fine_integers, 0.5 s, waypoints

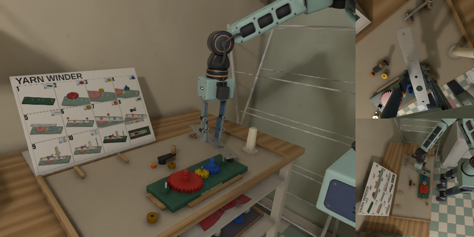R 470 16 105, 0 -1 -100, -32 -95 0, 39. Base. Camera -2 589 416, 70 -63 -34, -66 -75 4
46987,1584,10526,30936,-5130,88,3894,0,0,0

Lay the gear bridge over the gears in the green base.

44026,6984,10496,30593,7272,-32,2960,-8,3,0
